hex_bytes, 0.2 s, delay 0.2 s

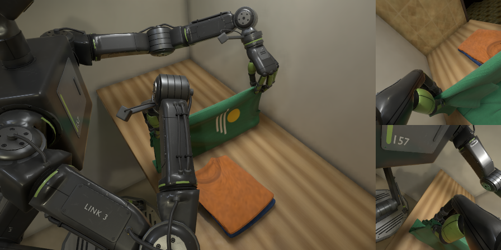R -114 489 506, 0 100 1, -51 -1 86, 0, tips 16 33 123, 22 47 125, 4 45 124, -12 47 121, -27 49 109. L 206 487 688, 0 100 1, -52 -1 85, 0, tips 15 -35 125, 21 -50 125, 3 -49 125, -12 -47 122, -28 -49 110. Base. Camera 661, -3 68 73, 100 5 0

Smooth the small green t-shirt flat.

80378081C800800800FFF8008008008008008008008008008008008008008008007FF7838287FB7EF801FFF800800800800800800800800800800800800800800800800800800
